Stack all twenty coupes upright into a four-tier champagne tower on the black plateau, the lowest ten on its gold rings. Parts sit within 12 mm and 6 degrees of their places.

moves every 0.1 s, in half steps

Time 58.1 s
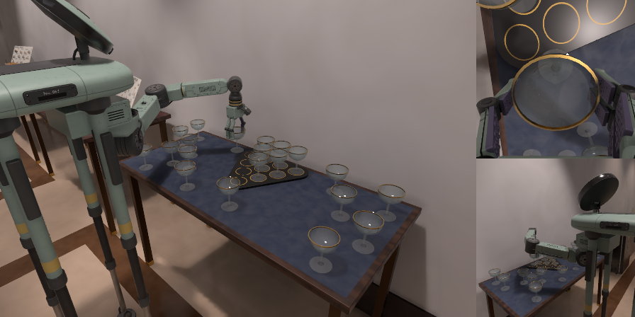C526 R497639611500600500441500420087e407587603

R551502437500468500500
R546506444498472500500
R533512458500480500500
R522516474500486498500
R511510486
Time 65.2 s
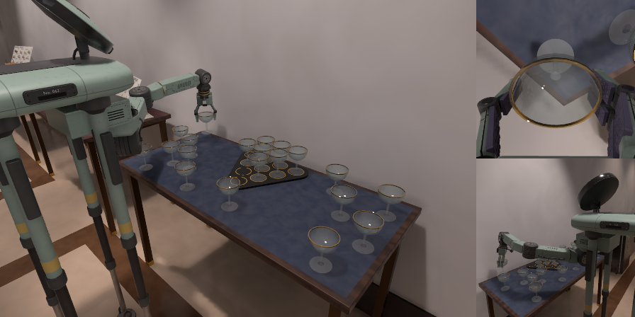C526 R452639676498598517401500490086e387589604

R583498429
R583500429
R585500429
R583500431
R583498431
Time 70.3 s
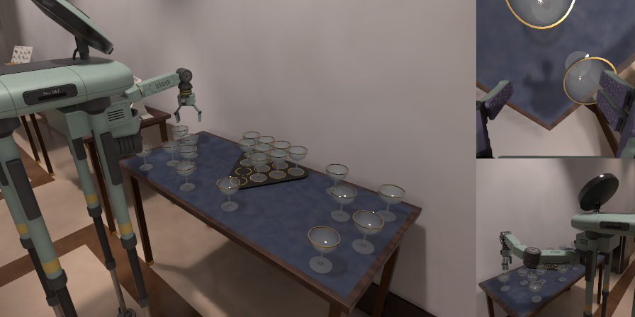C526 R428635657501600502400500506105e361590598

R418516531496504501500
R440520523
R464520515
R482512507
hold
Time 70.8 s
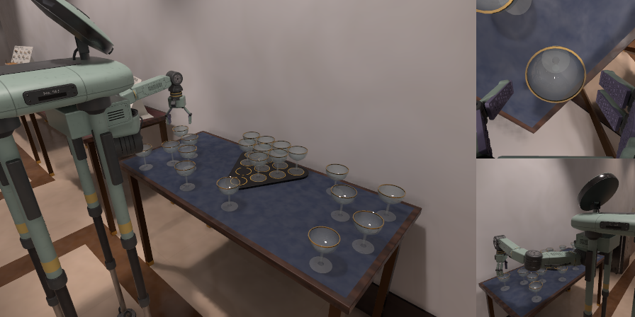C526 R416639661500600500400500507105e355593596

R500500500
hold
R500502500
R502518500
R502536500
R500546500
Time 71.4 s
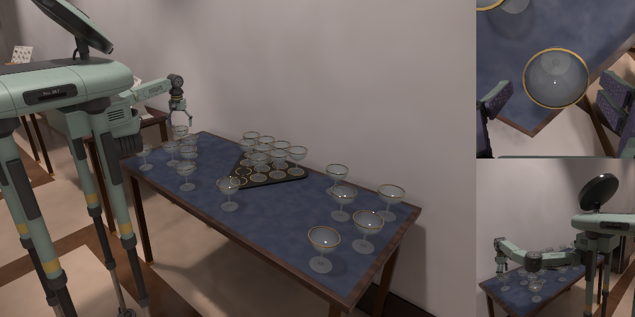C526 R417644661500600500400500507105e355595596

R500546500
R500538500
R500528500500502500473
R500516500
hold
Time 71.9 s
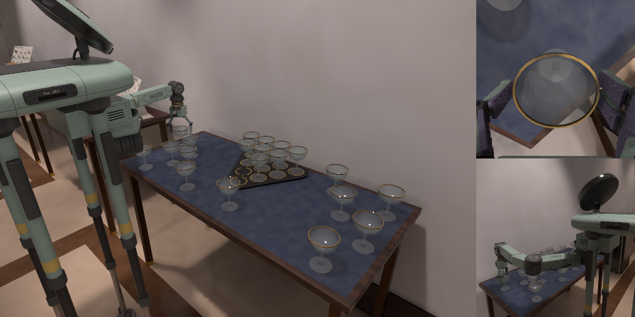C526 R417652661500600500400500508099e354599596

R500502500
hold
hold
R500498500
R500482498
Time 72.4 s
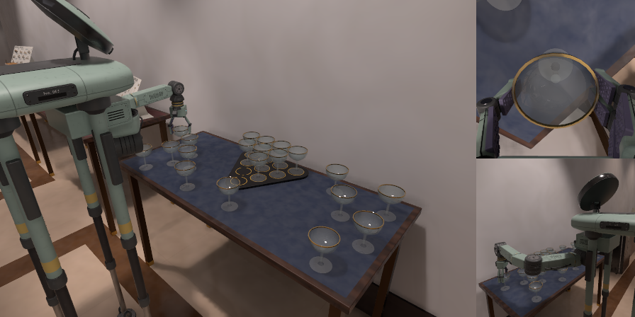C526 R417652661500600500400500508088e354599596

R501462496
R509436485e502476498
R518418473
R522406464500502500500e504440493
R522402460e506426489
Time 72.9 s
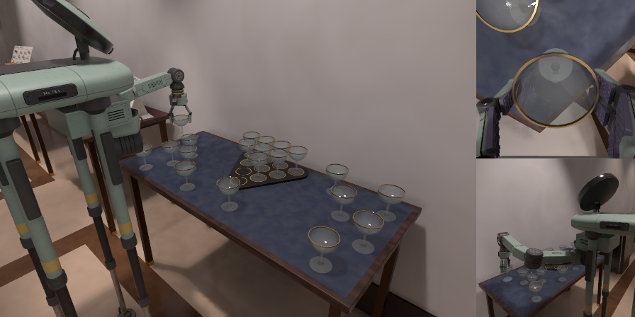C526 R420632655500600501400500509087e354590595

R527404456498502500500e509432487
R531420449
R542444435500504500500
R548472424500504500500
R558490414498504500500
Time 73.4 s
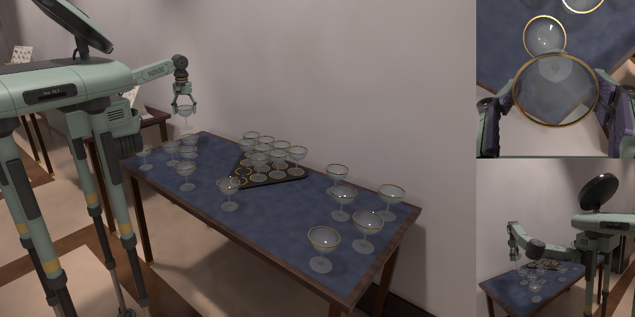C526 R431616637500600501401500511087e356577592

R561498408498504500500
R563502409498506500500
R566504405498506500500
R567510409498504500500
R569514412498504500500
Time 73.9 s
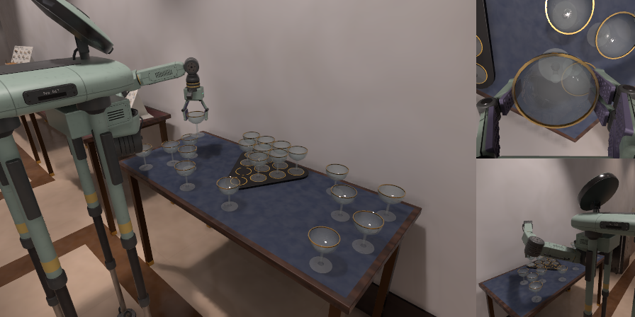C526 R449617612500600500401499515087e361575594

R571520412498506500500
R574524417e557506522
R574530423500504498500
R580536426500504498500
R581538430498504500500
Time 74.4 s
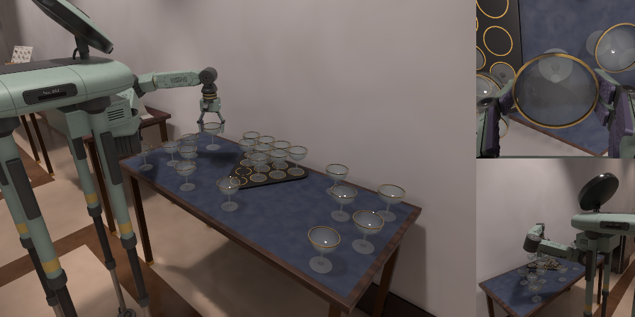C526 R470626591499600501402499520087e379575599

R578536434498504500500
R580538438500506498500
R580538449
R579538463498504498500
R574536474
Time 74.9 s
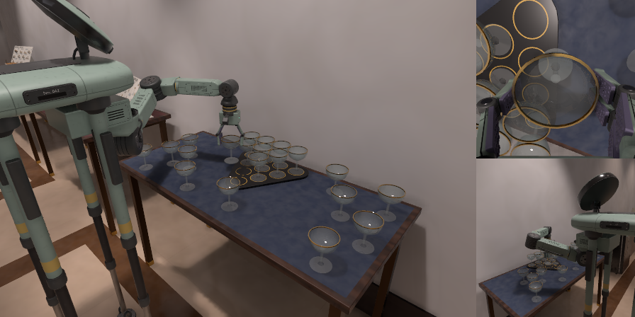C526 R492636577499600500403499524087e403577601

R558528487500502498500
R537520497
R518512502
hold
hold
hold
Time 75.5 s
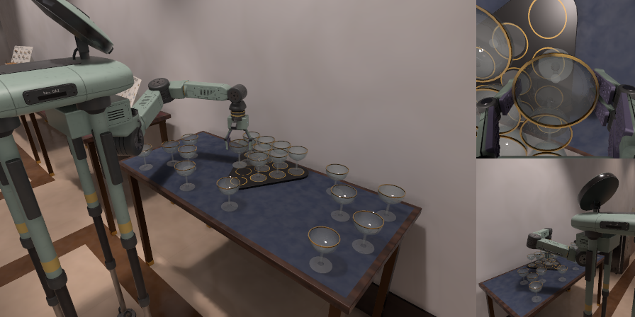C526 R499640576500600500403500524087e412580601

hold
R508516502
R516532503
R516536503
R512528502
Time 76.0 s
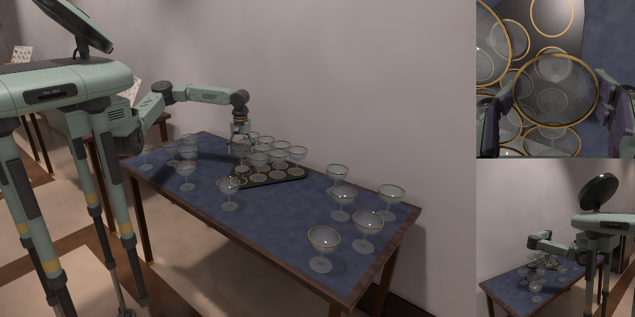C526 R502647576500600500403500524087e415583601

R506520501
R502514500500502500510
R500508500500502500508
hold
hold
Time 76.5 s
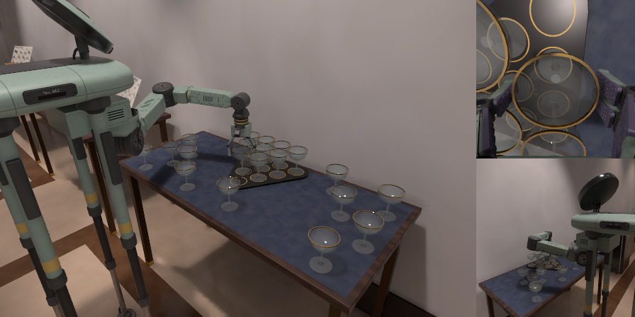C526 R502649576500600500403500525095e415585601

R500498500
R500490500
R500480500
R500466500
R500454498
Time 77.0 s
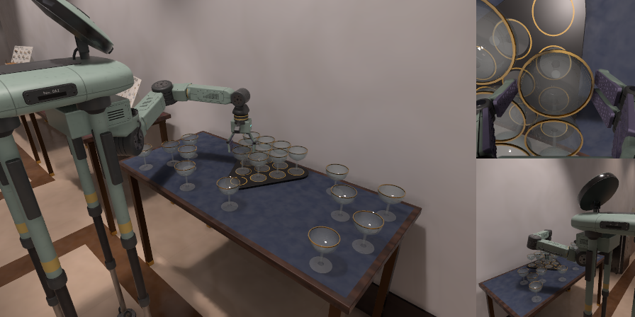C526 R502644576500600500403500525095e415583601

R498444491
R496436481500502500510
R491440462500506500500
R488450438500510500500
R483474419500512502500
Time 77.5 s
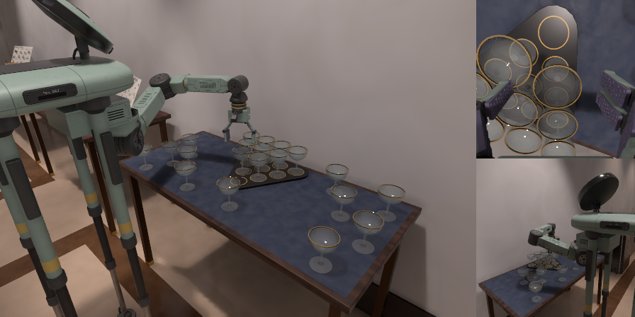C526 R501629568501600500404500529105e415575598

R480496404500514502500
R478510398500516500500
R478516396500516500500
R478518396498514502500e547522491
R478518394498516502500e555530491
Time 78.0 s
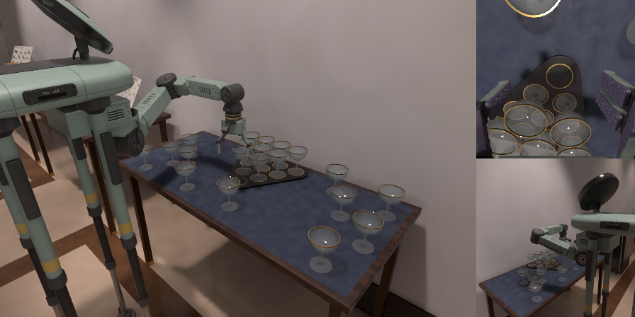C526 R494632537500600500410500543105e424574595

R478520394498516500500
R479518398500514500500
R480518404498514500500
R483518419498512500500
R487520442498510502500
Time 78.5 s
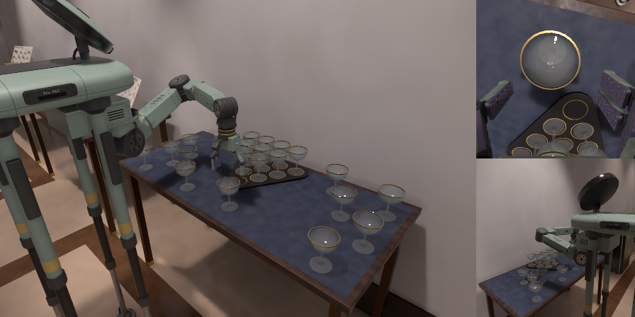C526 R489637512500600501416500555105e439575588

R493518464
R498512481
hold
hold
R500500502500502500500
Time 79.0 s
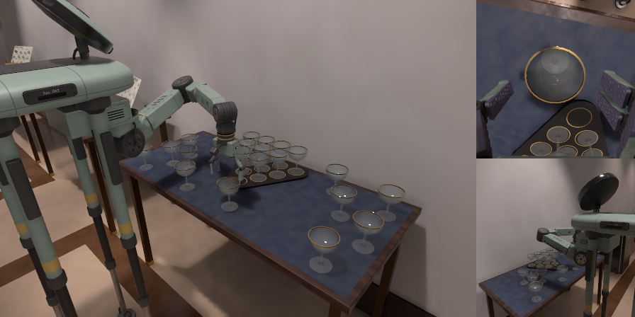C526 R489639508500600500417500556105e443576586

hold
hold
R500520500
R500540498
R500552498
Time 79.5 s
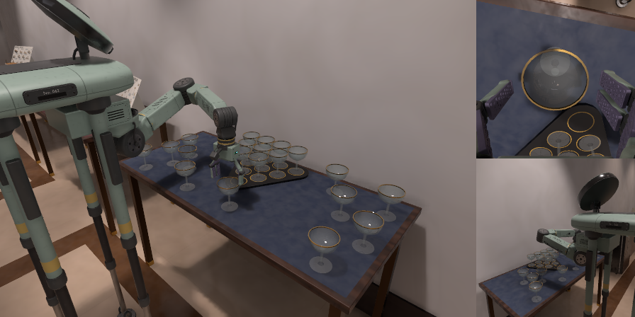C526 R489645508499600500418500557105e444578586

R500552500
R500540500
R500530500500500498473
R500518500
R500506500
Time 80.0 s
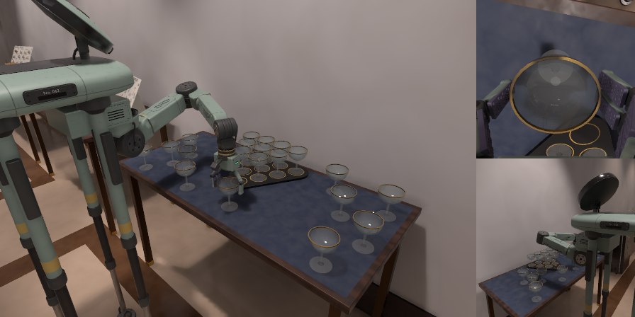C526 R489654508500600500418500557099e445582587

hold
hold
hold
R500498500
R500486502
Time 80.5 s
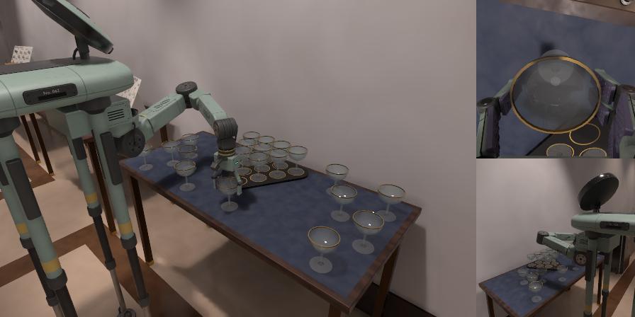C526 R489653508500600500418500557087e445582587

R501468504
R503452515
R505444527
R509448549
R513462568
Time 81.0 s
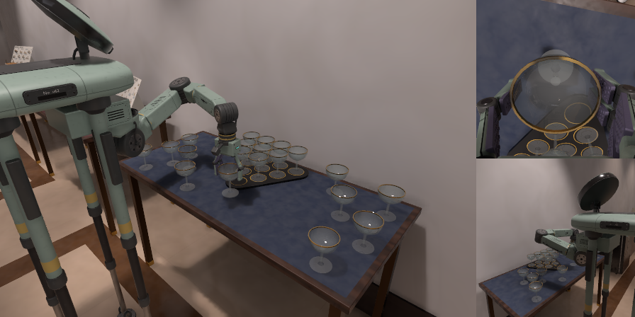C526 R490641516500600500418500557087e439578589

R516478585
R516490595
R517496599
R516500595
R514506584
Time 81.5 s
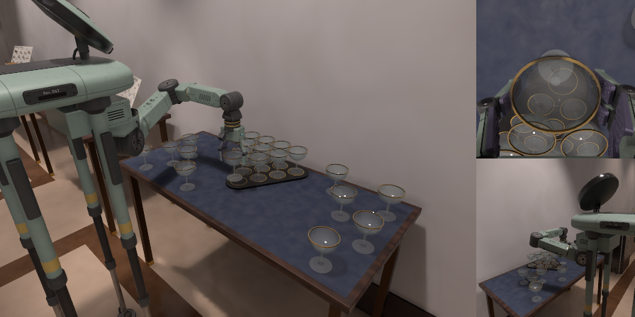C526 R494639542500600500418500557087e424581598

R513510570
R510514551
R506516530
R502510513
hold
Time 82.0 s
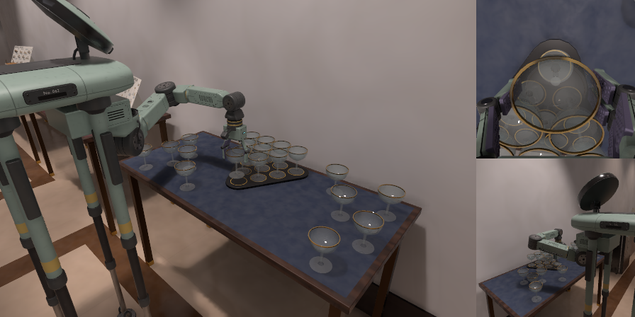C526 R496642552500600500418500557087e419584600

R500498500
hold
R502502500
R504516503
R507530507
R507534507
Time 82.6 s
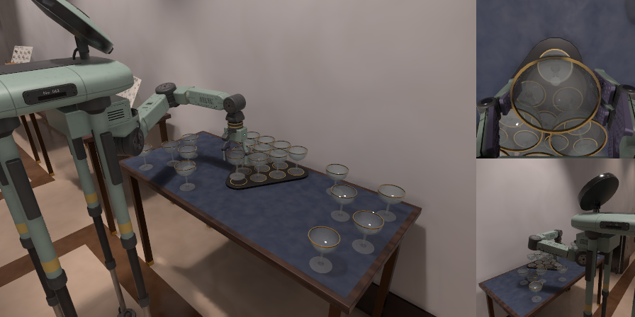C526 R497646553500600500418500557087e420586600

R503528505
R502520502
R500512500500498500519
R500506500
R500502500500500500500
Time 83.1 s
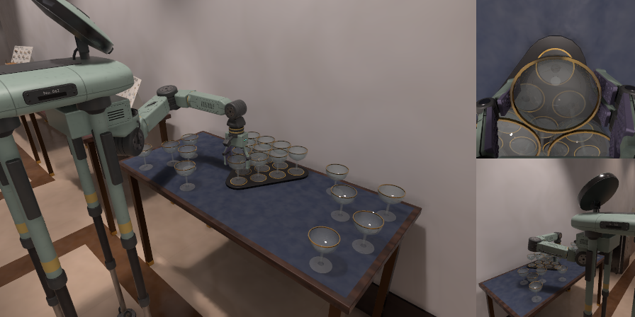C526 R497651553500600500417500556093e420588601

hold
hold
hold
R500498500
R500482500
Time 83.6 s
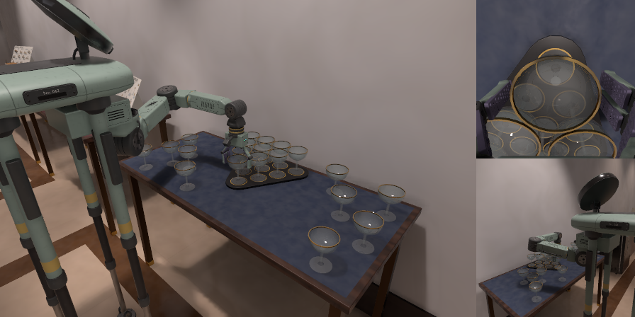C526 R497650553500600500417500556106e420588601

R500462500
R500438498
R502424492
R507424473
R514436452
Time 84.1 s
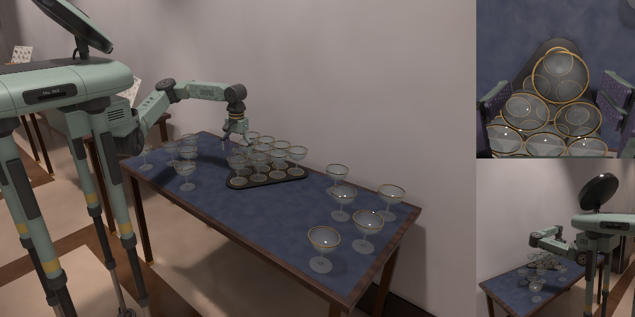C526 R498632549500600500417500556106e421580598

R518458428
R523484413
R528504402
R529516398
R527520393
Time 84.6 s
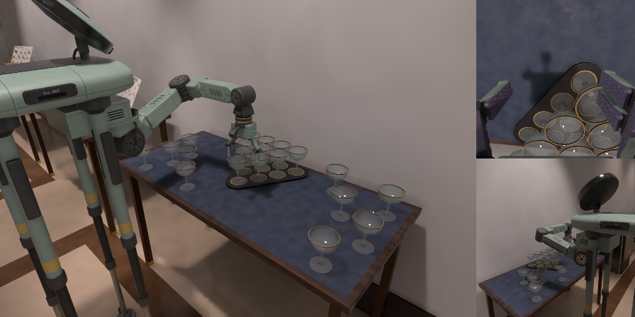C526 R505631524500600501417499556106e439575588

R527520397
R529518396
R529518398
R525518407498498500500
R522516419
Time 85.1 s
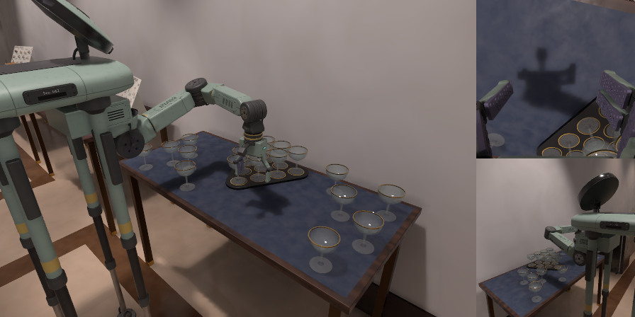C526 R513636497499600500417499555106e459575571

R518512440
R510510459
R504506478
hold
hold
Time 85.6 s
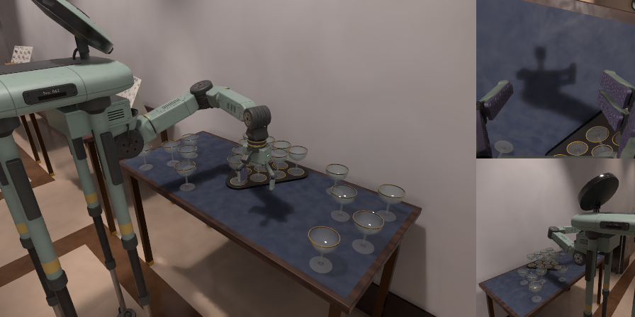C526 R515638489500600500417500555106e465576564

hold
B500499500
B499495500
B498490500
B498485500
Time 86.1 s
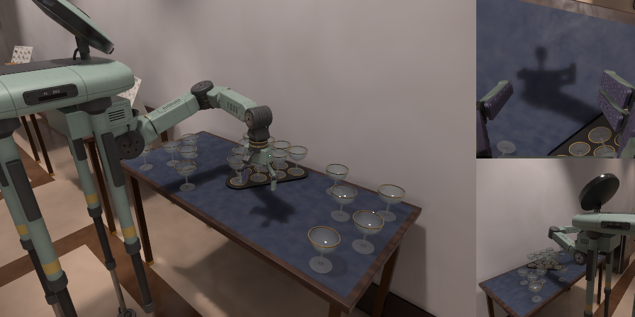C526 R517638487500600500417500555106e466576563

B497480499
B496475499
B495471499
B495467500
R502502500 B494464500
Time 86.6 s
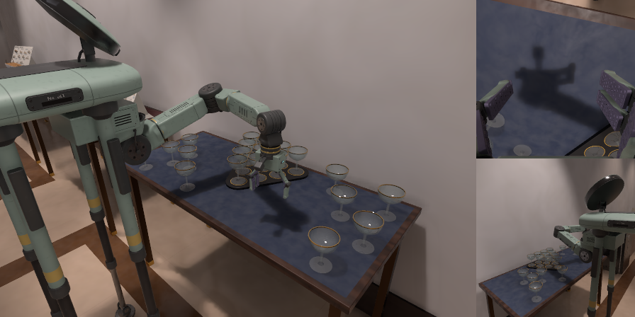C526 R526638474500600500417500556106e475576551

B494462499
B493460499
B493459499
B493458499
B493459499
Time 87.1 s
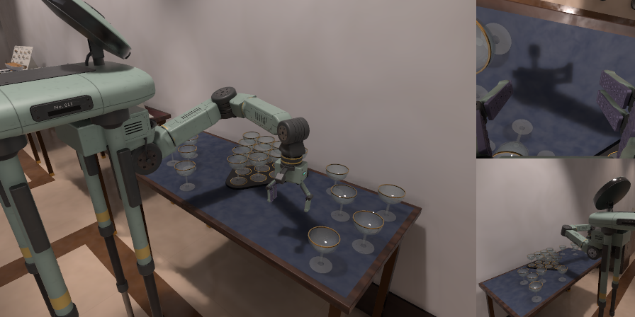C526 R540638455500600500417500556106e489577533

B493458499
B494461499
B494463499
B494464500
B495468500
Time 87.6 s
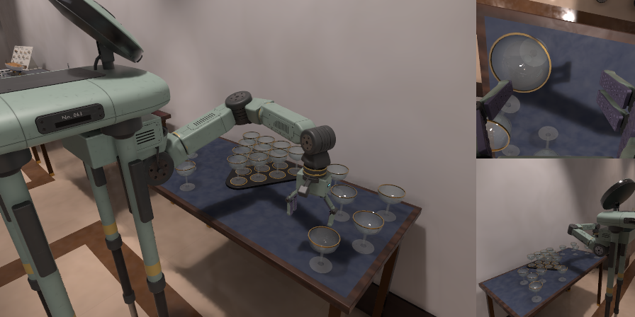C526 R553638438500600500417500556106e503577515

B496472499
B496476499
B497481500
B497485500
B498490500
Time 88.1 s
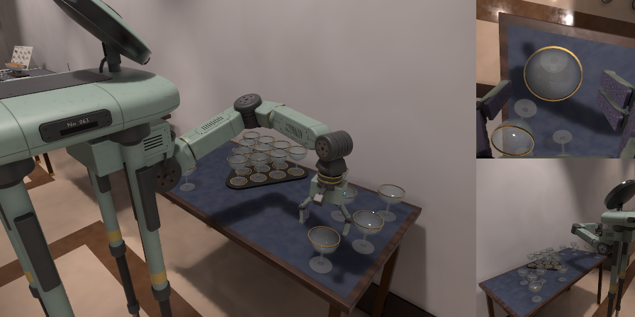C526 R560638429500600500417500556106e510577505

hold
hold
hold
hold
hold
